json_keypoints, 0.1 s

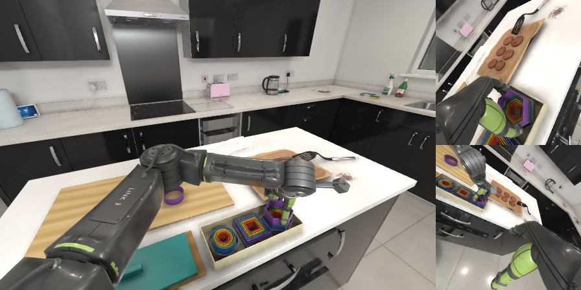R 449 -232 1197, 0 0 -100, 76 65 0, 96, tips 15 -12 123, 21 106 124, 4 106 125, -13 107 122, -28 104 102. L 548 95 1011, 0 1 -100, -91 -42 0, 72, tips 15 -2 125, 24 -90 126, 7 -90 125, -10 -42 56, -22 -42 51. Base. Camera 102 46 1439, 76 46 -46, 52 -86 0
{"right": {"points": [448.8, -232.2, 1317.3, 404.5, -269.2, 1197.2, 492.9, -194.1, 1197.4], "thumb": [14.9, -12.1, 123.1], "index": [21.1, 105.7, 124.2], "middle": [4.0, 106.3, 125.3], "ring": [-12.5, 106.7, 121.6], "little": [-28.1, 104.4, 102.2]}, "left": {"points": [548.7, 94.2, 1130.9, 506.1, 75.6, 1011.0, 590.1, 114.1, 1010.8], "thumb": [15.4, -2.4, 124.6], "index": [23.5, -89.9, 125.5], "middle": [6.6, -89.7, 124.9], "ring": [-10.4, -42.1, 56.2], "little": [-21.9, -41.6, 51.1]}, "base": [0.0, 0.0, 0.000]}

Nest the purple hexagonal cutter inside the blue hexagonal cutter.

{"right": {"points": [448.9, -232.1, 1317.3, 404.5, -269.2, 1197.2, 492.9, -194.1, 1197.4], "thumb": [14.9, -12.0, 123.1]}, "left": {"points": [548.7, 93.9, 1116.2, 513.0, 78.5, 996.3, 583.5, 110.6, 996.2], "thumb": [15.3, -9.7, 124.9], "index": [23.4, -87.0, 125.7], "middle": [6.6, -85.9, 125.0], "ring": [-10.6, -42.3, 55.8], "little": [-21.5, -41.7, 51.2]}, "base": [-0.2, 0.0, 0.000]}
